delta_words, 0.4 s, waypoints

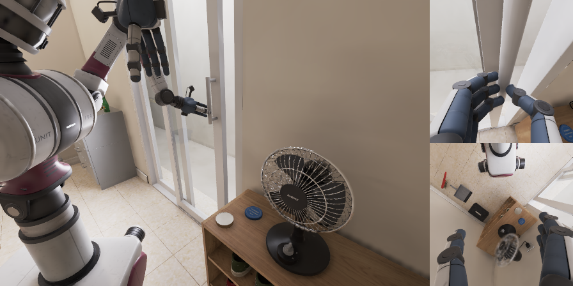R -153 18 479, 0 100 0, 2 0 100, 126, tips 0 -75 145, 23 74 147, 0 74 147, -23 74 147. L -56 249 1016, 77 43 47, 52 -1 -85, 9, tips 0 17 143, 23 -13 146, 0 -10 143, -23 0 141. Camera 629, -2 39 92, 100 5 0

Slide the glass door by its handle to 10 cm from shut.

R right 1 away 1 tipaway 0 L left 9 up 2 near 3 tipaway 0 open 19t500511500i500488500m500487501r500482503
